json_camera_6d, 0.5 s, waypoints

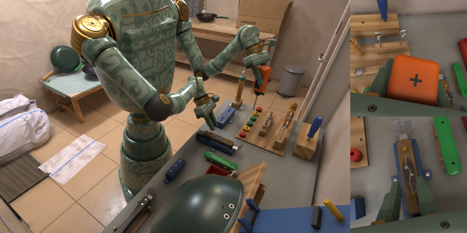R 178 45 933, 44 86 24, -55 48 -68, 24. L 384 -153 874, 36 93 3, -82 33 -46, 42. Base. Camera 700, 0 -80 -60
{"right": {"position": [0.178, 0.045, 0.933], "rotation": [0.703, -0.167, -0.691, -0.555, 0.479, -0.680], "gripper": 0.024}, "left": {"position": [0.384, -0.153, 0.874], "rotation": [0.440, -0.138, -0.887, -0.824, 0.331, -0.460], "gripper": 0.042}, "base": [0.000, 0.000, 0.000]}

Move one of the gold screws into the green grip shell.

{"right": {"position": [0.160, 0.057, 0.957], "rotation": [0.727, -0.114, -0.677, -0.558, 0.477, -0.679], "gripper": 0.024}, "left": {"position": [0.385, -0.154, 0.873], "rotation": [0.446, -0.145, -0.883, -0.815, 0.342, -0.468], "gripper": 0.032}, "base": [0.000, 0.000, 0.000]}
